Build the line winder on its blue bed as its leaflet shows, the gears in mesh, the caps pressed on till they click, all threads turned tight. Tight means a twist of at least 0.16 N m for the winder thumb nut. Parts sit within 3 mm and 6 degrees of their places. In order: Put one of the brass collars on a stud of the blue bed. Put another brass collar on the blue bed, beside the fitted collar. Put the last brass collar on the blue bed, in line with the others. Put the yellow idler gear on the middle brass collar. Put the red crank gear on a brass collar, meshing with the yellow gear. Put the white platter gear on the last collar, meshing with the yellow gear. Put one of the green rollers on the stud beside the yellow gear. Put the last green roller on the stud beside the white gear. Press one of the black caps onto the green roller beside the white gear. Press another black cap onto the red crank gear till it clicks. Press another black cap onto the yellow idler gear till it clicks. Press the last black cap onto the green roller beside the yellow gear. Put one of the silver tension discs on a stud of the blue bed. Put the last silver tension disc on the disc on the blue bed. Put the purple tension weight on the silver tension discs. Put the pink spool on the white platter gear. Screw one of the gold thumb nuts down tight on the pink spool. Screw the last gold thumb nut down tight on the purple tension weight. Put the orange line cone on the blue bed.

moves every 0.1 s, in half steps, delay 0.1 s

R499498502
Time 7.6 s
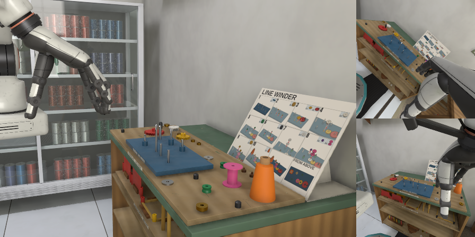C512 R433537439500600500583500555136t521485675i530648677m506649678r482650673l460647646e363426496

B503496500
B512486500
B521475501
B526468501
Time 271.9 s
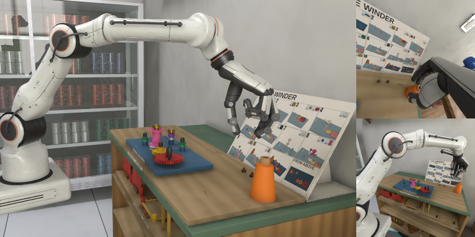C512 R551554460499600500599501488038t522537676i533596678m508596678r486557594l470555585e422500495

R535520439
R523522460499500497500
R512522481
R505512493
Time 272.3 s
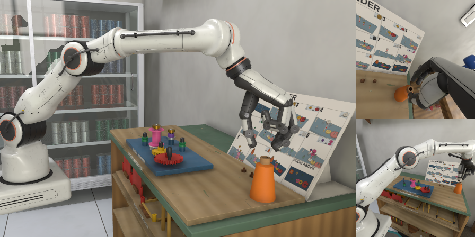C512 R557560450499600500599501489038t522537676i533596678m508596678r486557594l470555585e430509489

hold
hold
hold
hold
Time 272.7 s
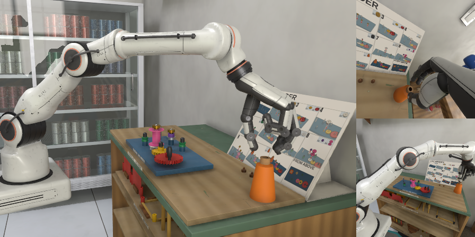C512 R558560450500600500599500488038t522537676i533596678m508596678r486557594l470555585e430509488

hold
hold
R497496503
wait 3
R498508499i500499500
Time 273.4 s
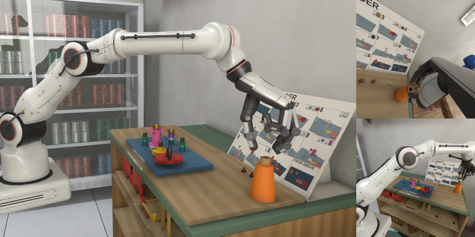C512 R558560450500600500599500488038t522537676i533596678m508596678r486557594l470555585e429508489

R499520497t500503499i500497499m500498499r500500499l500500499
R499528497t500501501i500499500m501499500r500501500l501500500
R496528500t500502500i500499500m500499500r500500499l501500500
R497522501t500505499i500498499m500497499r500500497l500501498
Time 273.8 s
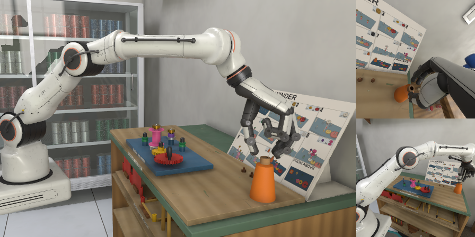C512 R558565449500600500599500488035t522538677i533594678m509595678r486557594l470555584e429508489

R497516501t500499500i500501500m500499500r500500501l500500501
R497510501m500501500r500500501l500500501
R497502501
Rt500499500
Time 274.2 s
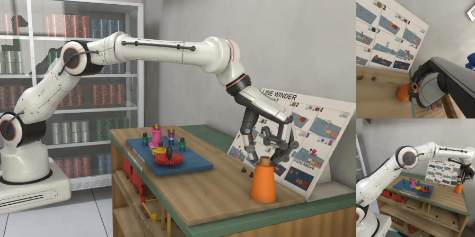C512 R558569450500600500599500488035t522538676i533595678m509595677r486557594l470556585e429508489

hold
Rt500503500i500497500m500498500
Rt500508500i500491500m500492500
Rt500511500i500488500m500489500
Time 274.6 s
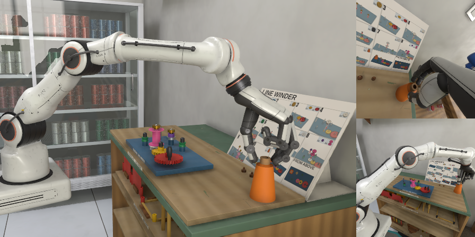C512 R558568449500600500599500488033t522539676i534593678m509594678r486557594l470556585e429508489

Rt500510500i500494500m500490500
Rt500498500i500495500m500495500
Rt500502499i500497499m500499499
Rt501509497i499495498m500498498r500500498l500500498
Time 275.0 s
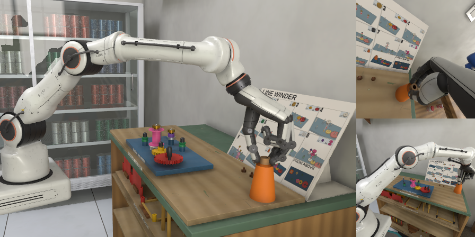C512 R558568449500600500599500488019t521544677i534584679m509585678r486557594l470556585e429508489

Rt501516496i499494498m500497498r500500496l501500496
R497496501t501517495i499493498m500495498r500500496l501501496
R496484505r500500496l501501496
R491468512i498492497r500500496l501501497
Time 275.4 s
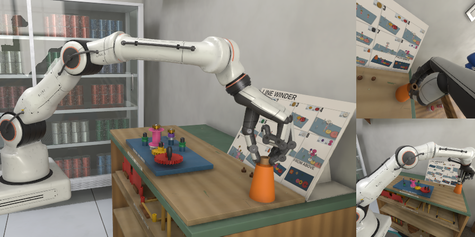C512 R557568450500600500599500488016t521548676i534584678m509585677r486557589l470557580e428508489

R480456529t501513496m500494498r500501496l500501497
R468454548r500501496l500501497
R457458569
R450458581r500501496l500501497
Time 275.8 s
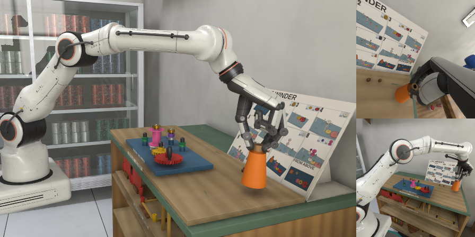C512 R552559459501600500599499488015t522548676i534584678m509585677r486558584l470558576e421498495

R445462588
R445466590r499501497l500501497
R444470592
R444472592501498503500r499502498
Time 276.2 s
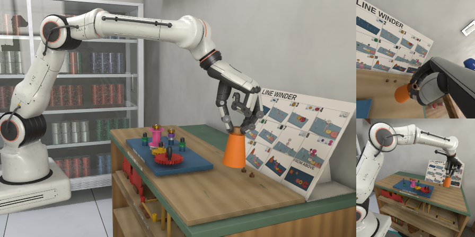C512 R540552478501600499599499488015t522548676i534584678m509585677r486559580l469559573e406487505

R442474595
R441476593
R441476593
R443478594
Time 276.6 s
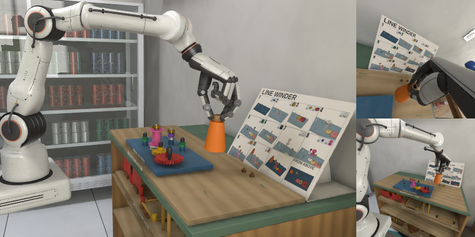C512 R528548498501600499599499489015t522548676i534584678m509585677r485560579l469559572e391481512

R442480595
R442480595
R443482594
R443484594
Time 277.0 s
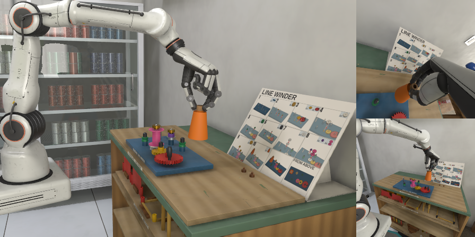C512 R517544516501600499599499489015t522548676i534584678m509585677r485560579l469559572e381479515

R443484594
R443486594
R443488594
R444490596
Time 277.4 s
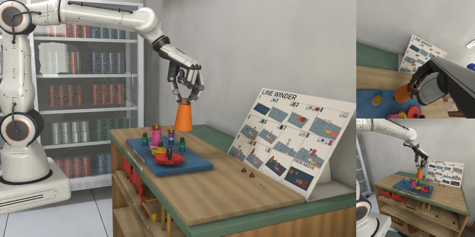C512 R503541539501600500599499489015t522548676i534584678m509585677r485560579l469559572e368478515

R445492594
R442494595
R444498592
R447502589
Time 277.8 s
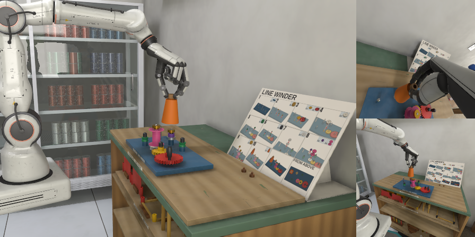C512 R491541559501600499599499489015t522548676i534584678m509585677r485560579l469559572e364478513

R454508578
R465514561
R475520542
R485520526
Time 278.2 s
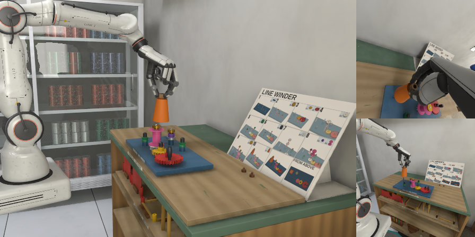C512 R482544573501600500599499489015t522548676i534584678m509585677r485560579l469559572e364478512

R494512510
hold
hold
hold
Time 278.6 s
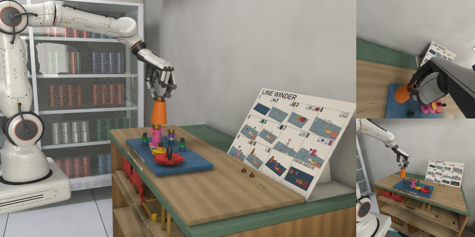C512 R482546575500600500599500489015t522548676i534584678m509585677r485560579l469559572e364478512

hold
hold
R501500498
R501500496
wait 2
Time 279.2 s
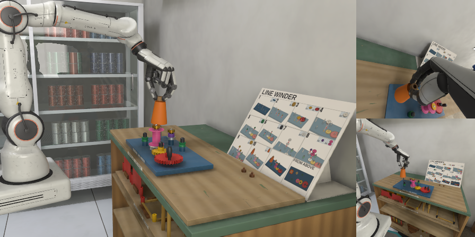C512 R482546574500600500599500489015t522548676i534584678m509585677r485560579l469559572e364478512

hold
R498494499
R498490499
R500490500
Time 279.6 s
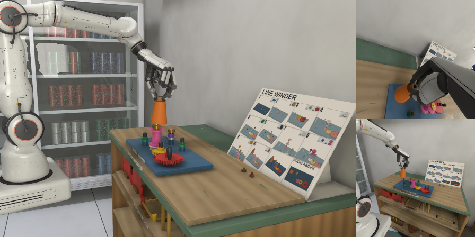C512 R482545574500600500599500489015t522548676i534584678m509585677r485560579l469559572e364478512

R501492503
hold
hold
hold
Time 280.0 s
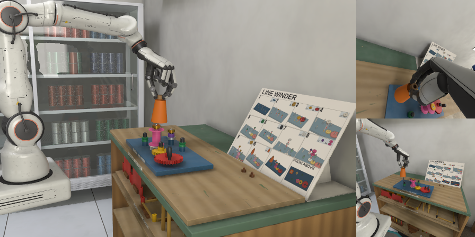C512 R482544575500600500599500489015t522548676i534584678m509585677r485560579l469559572e365478513

R501500498
R501502498
R500506500
R498508499
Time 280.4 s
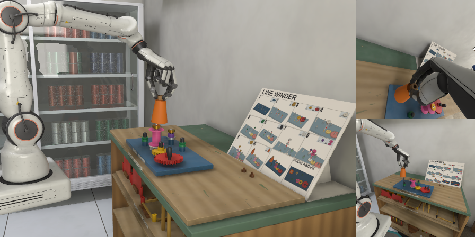C512 R482545575500600500599500489015t522548676i534584678m509585677r485560579l469559572e365478513

R498508499
R499508497
hold
hold
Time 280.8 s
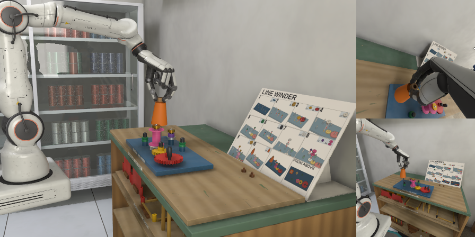C512 R482547575500600500599500489015t522548676i534584678m509585677r485560579l469559572e365478513

R500498500
hold
hold
R498506499
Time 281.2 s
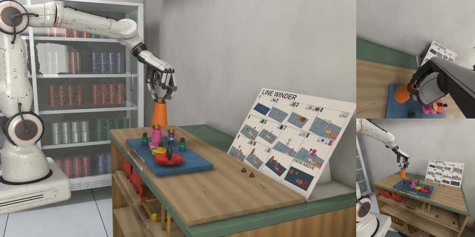C512 R482547575500600500599500489015t522548676i534584678m509585677r485560579l469559572e365478513

R498516499
R498526499
R498530499
R498536499
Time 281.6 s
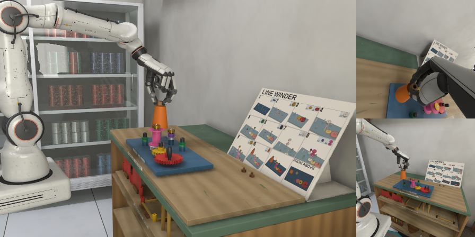C512 R482552575500600500599500489015t522548676i534584678m509585677r485560579l469559572e365478513

R498534499
R498532499
R498524499
R499518497
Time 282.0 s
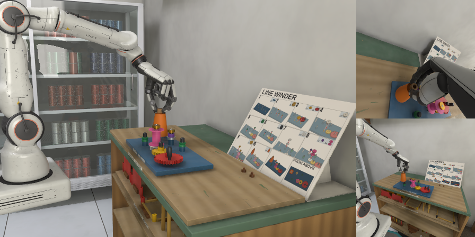C512 R482560575500600500599500489015t522547676i534584678m509585677r485560579l469559572e366478513

R499514497
hold
R500500500
hold
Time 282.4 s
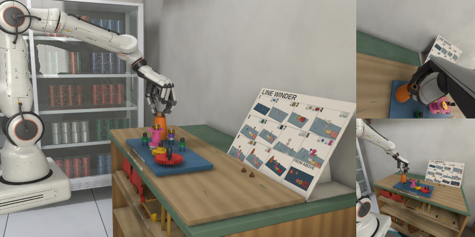C512 R482562575500600500599500489015t522548676i534584678m509585677r485560579l469559572e366478514

hold
Rt500509498i499493498m500496499r500501500
R498496499t500503499i500498499m500499499
R498494499t500499500i500501500m500501500r500499500
R499492497i500502500m500502500r500499500
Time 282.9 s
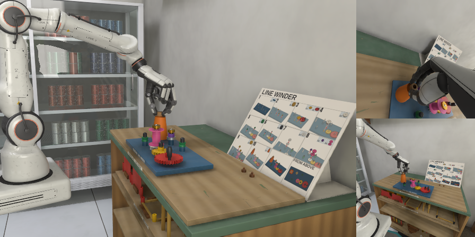C512 R482562575500600500599500489018t522546676i534585678m509585677r486560580l469559572e366478514

R499484497t500499500i499502500m500502500
R497472497t500498500i500503500m500502500
R490456494t500493500i500508500m500506500r500499502l500499502
R478444489t500488500i500513500m500512500r500498509l501497508
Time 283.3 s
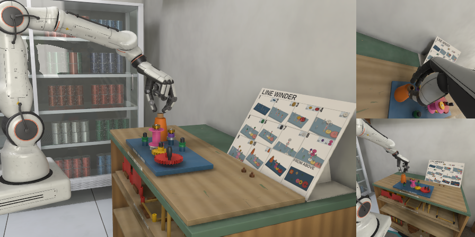C512 R481557575500600500599500489022t522544676i534588678m509588677r486559580l469559572e365478513

R459438479t500484500i500516500m500516501l500499506
R442442468t500487500i500513500m500514501r500499504l500499503
R435454463r500500503l500500502
R440470467r500500503l501500502
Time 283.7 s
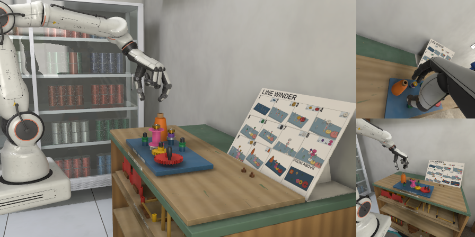C512 R472545569501600501599499489057t522528676i534606678m509606678r486557588l469557579e357479507

R452480474r500500503l501500502
R464486481r500500503l501500502
R480494490r500500503l500500502
R495498496l500500502
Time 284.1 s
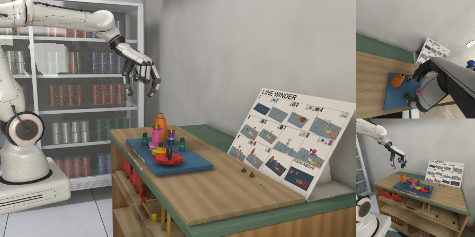C512 R462540564501600501599499489060t522526676i534607678m509607678r486557593l469557582e347482498

Rl500499502
hold
Rl501499501
hold
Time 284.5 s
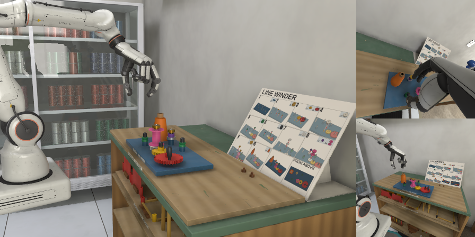C512 R462540564500600500599500489060t522526676i534607678m509607678r486557594l469556584e347482499

hold
hold
hold
hold
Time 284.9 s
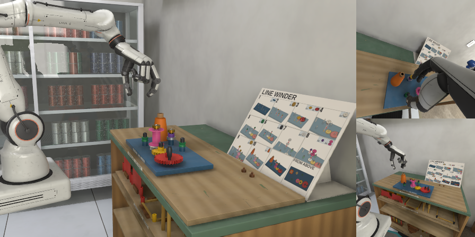C512 R462540564500600500599500489060t522526676i534607678m509607678r486557594l470555584e347482499

hold
hold
hold
hold
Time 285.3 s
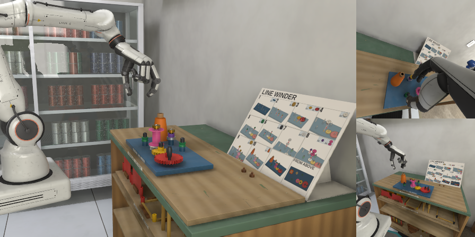C512 R462540564500600500599500489060t522526676i534607678m509607678r486557594l470555584e347482499

done
